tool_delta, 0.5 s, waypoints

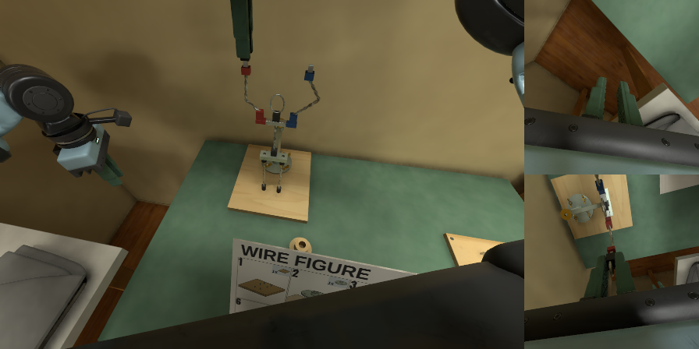R -28 120 356, 0 100 0, -19 0 -98, 11. L -348 368 280, 0 100 -1, 34 -1 -94, 17. Base. Head -10 52. Camera 529, 0 79 62, 100 0 0

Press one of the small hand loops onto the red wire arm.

R500500510500500500489 L500500500500500500500 B500500500
